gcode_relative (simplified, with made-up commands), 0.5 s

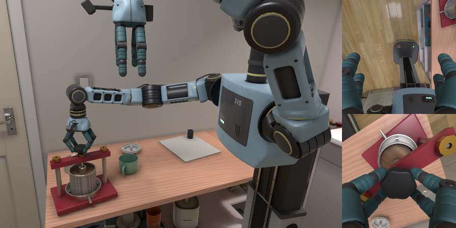R 619 -276 1029, 0 0 -100, 96 -28 0, 31, tips 19 -24 130, 19 23 130, -19 23 130, -19 -25 130. L 457 122 1414, 0 0 -100, 0 -100 0, 112, tips 19 66 131, 19 -66 131, -19 -66 131, -19 66 131. Base. Camera 505 669 1490, -25 -91 -32, -97 24 5

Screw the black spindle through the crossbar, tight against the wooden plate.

T1 G91 G1 X-0.2 Y-0.8 Z-0.8 A0.3 B-0.3 C-61.8 S16.5
